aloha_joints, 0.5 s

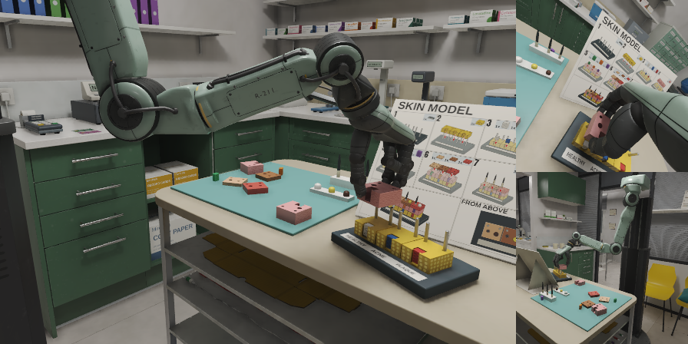R joints 53 8 102 19 -78 -31, 460 -369 124, 0 -1 -100, 94 -35 0, 51, tips 20 21 148, 30 90 150, 8 91 150, -13 51 67. Torso joints 813. Base. Camera -218 -681 347, 71 65 -27, 67 -74 1
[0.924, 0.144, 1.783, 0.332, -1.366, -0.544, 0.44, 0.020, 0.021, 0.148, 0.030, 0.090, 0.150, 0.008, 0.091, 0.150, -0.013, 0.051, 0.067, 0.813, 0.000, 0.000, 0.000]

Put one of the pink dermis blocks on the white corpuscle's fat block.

[0.924, 0.134, 1.748, 0.334, -1.323, -0.560, 0.31, 0.021, 0.040, 0.145, 0.030, 0.080, 0.148, 0.008, 0.080, 0.147, -0.013, 0.051, 0.067, 0.813, 0.000, 0.000, 0.000]
